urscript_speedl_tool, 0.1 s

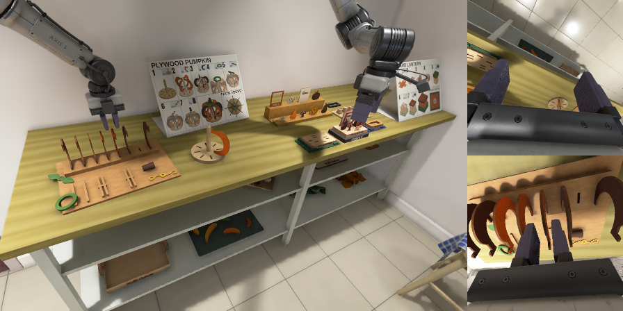R -371 414 708, 0 100 0, 84 0 54, 21. L 386 275 622, 1 100 -6, -65 -4 -76, 94. Base. Camera 555, 4 59 81, 100 -7 0

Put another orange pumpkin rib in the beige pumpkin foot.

speedl(in_tool([0.000, 0.000, 0.036, 0.00, 0.00, 0.00]), a=5) # right
rq_move(199) # right
speedl(in_tool([0.000, 0.000, 0.000, 0.00, 0.00, 0.00]), a=5) # left
rq_move(0) # left
set_base([0.000, 0.000, 0.00])
